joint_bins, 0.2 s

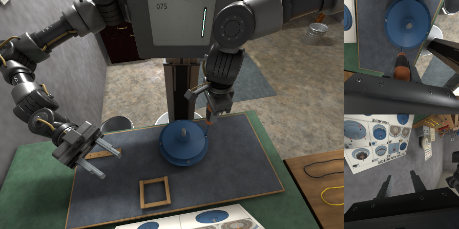R joints 69 58 -83 108 0 12 75, 601 -167 275, 47 88 -6, -88 47 0, 46. L joints 120 14 -111 126 -62 17 -56, 402 104 211, 0 0 -100, -97 -24 0, 29. Torso joints 774. Base. Camera 736 9 672, -58 -6 -81, -5 100 -4

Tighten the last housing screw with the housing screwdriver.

128 128 128 128 128 128 128 108 128 128 128 128 128 128 46 0 128 128 128 128
